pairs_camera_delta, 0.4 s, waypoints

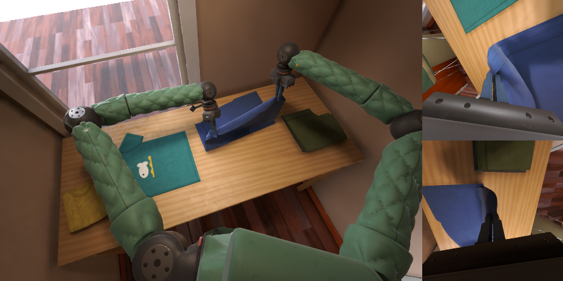R 337 -230 952, 8 65 76, 50 63 -59, 5. L 15 -52 975, 16 83 54, 31 -56 77, 4. Base. Camera 1001, 0 -47 -88

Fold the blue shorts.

R: position x=+10 y=+19 z=-22 rotation rx=-1.3 ry=+4.3 rz=+4.8 grip=+2 | L: position x=+5 y=+9 z=-12 rotation rx=-0.6 ry=-3.5 rz=-2.4 grip=-4 | base forward=+0 left=+0 turn_left=+0.0
